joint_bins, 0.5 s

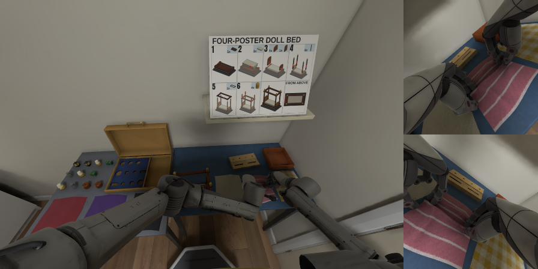R joints -13 45 -18 107 27 -42 23, 456 -425 15, 0 7 -100, 100 9 1, 0, tips 18 47 133, 26 59 135, 6 57 134, -11 46 61. L joints 50 -13 -100 64 11 -68 103, 445 -292 15, -1 -7 -100, -97 23 0, 25, tips 15 -31 133, 25 -71 135, 6 -72 134, -11 -43 71. Torso joints 864. Base. Head -4 45. Camera 134 -8 785, 70 -5 -71, -7 -100 0

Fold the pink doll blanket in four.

128 128 128 128 128 128 128 0 128 128 128 128 128 128 128 128 128 128 128 128 126 128 127 129 126 127 129 0 130 115 124 128 136 126 128 136 125 128 128 124 128 128 128 128 128 128
